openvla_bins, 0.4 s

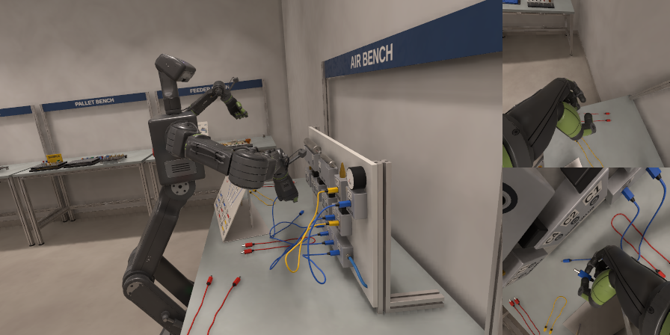R 151 101 1196, 6 24 97, 42 87 -24, 3, tips 18 33 106, 19 57 108, 7 45 64, -10 42 57, -21 41 52. L -19 -286 1671, 72 69 -8, -3 -9 -100, 14, tips 17 -27 106, 18 -67 108, 6 -43 74, -9 -41 66, -22 -39 60. Base. Camera 554, -11 -96 -25

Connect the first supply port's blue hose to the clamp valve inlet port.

138 123 86 186 172 170 0 128 128 128 128 128 128 128 128 128 128 128 128 128 128 128 128 128 128 128 128 128 35 128 128 128 128 128 128 128 128 128 128 128 128 128 128 128 128 128 128
